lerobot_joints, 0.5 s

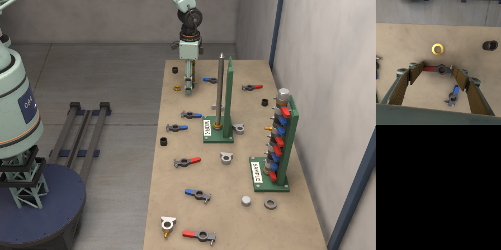R joints -23 59 99 -1 22 30, 766 314 24, 0 0 -100, 11 99 0, 100. Torso joints 159. Base. Camera 777 -1170 977, -1 78 -63, 100 1 -1
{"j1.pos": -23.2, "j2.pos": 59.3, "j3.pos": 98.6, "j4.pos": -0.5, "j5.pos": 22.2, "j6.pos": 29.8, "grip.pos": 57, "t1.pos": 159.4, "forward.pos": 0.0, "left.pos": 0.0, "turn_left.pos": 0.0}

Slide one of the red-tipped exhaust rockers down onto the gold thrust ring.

{"j1.pos": -22.9, "j2.pos": 57.5, "j3.pos": 99.2, "j4.pos": -0.5, "j5.pos": 23.5, "j6.pos": 29.5, "grip.pos": 54, "t1.pos": 159.4, "forward.pos": 0.0, "left.pos": -0.1, "turn_left.pos": 0.0}
